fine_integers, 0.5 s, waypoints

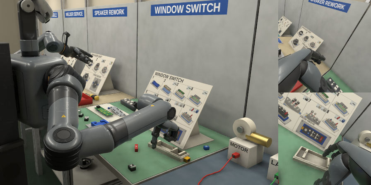R 340 -430 60, 6 16 -99, 96 -29 1, 45, tips 17 4 124, 27 88 125, 6 44 75, -13 40 66. L 518 223 315, 57 -63 -53, -74 -68 2, 96, tips 17 13 122, 29 -106 123, 6 -107 125, -18 -107 121. Base. Camera -462 -955 521, 75 61 -26, 63 -77 2
34037,-43003,6041,-24445,-18060,-2141,4549,1684,401,12376,2735,8835,12492,560,4366,7469,-1308,3989,6648,51795,22337,31534,22389,-9706,12309,9600,1683,1264,12196,2906,-10595,12350,560,-10687,12460,-1799,-10704,12098,0,0,0

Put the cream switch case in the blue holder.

36523,-45378,8916,-24759,-16462,-3151,4536,1605,391,12369,2715,8823,12492,560,4365,7459,-1302,3990,6639,51810,22287,31546,22388,-9706,12307,9600,1683,1261,12196,2905,-10594,12350,560,-10686,12460,-1800,-10705,12098,1,0,0
